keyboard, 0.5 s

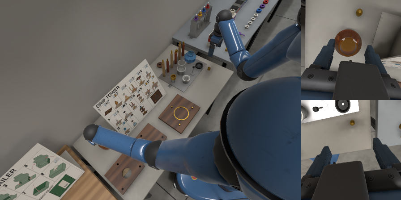R 316 792 795, 0 100 0, 64 0 77, 94. L -399 870 278, -26 94 21, 63 0 78, 68. Base. Camera 988, -11 86 49, 99 12 0

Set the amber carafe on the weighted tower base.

L> a1 f29 s5
